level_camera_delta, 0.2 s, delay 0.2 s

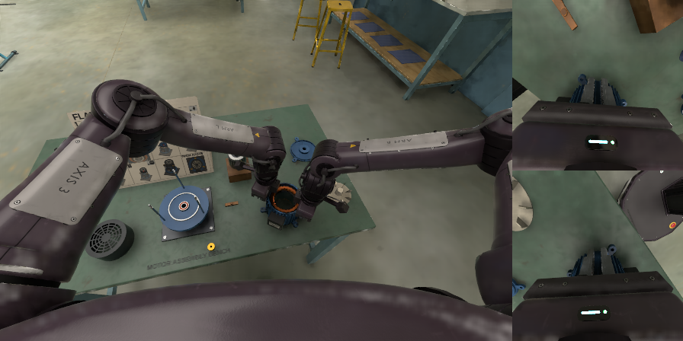R 160 651 271, 0 100 -1, -43 0 -90, 12. L 29 649 337, 0 100 0, 43 0 90, 12. Base. Camera 1480, 0 82 57, 100 0 0

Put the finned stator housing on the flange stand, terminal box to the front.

R483500508500500501500 L516500492500500499500 B500500500
